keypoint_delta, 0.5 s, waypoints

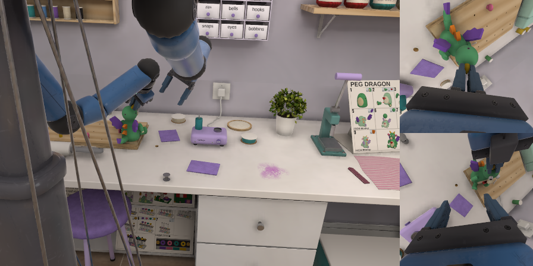R -95 422 1251, -49 86 -11, -82 -41 40, 79. L -236 455 1227, -33 77 54, -68 -60 43, 11. Base. Camera 626, 1 42 91, 100 -4 0

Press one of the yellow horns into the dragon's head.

R500502502500499500500499500 L496513504508510493493496502 B500500500
